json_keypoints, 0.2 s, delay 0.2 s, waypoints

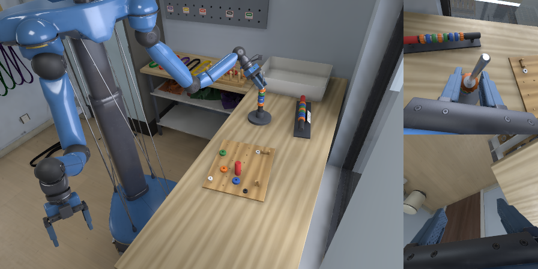R 548 -417 241, 35 -15 -93, 3 99 -15, 94. L 346 733 234, 69 17 -70, 24 -97 0, 34. Base. Camera 1205 -366 1003, -62 47 -63, 64 77 -6
{"right": {"points": [506.3, -399.4, 352.5, 546.4, -473.5, 249.8, 549.6, -360.8, 233.0]}, "left": {"points": [263.1, 712.8, 318.8, 352.4, 706.7, 234.4, 339.4, 759.2, 234.2]}, "base": [0.0, 0.0, 0.000]}

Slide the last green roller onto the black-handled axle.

{"right": {"points": [506.5, -399.4, 352.4, 546.7, -473.5, 249.7, 549.8, -360.7, 232.9]}, "left": {"points": [252.1, 709.9, 324.3, 341.3, 704.0, 239.7, 328.2, 756.4, 239.5]}, "base": [-0.3, 0.1, 0.000]}
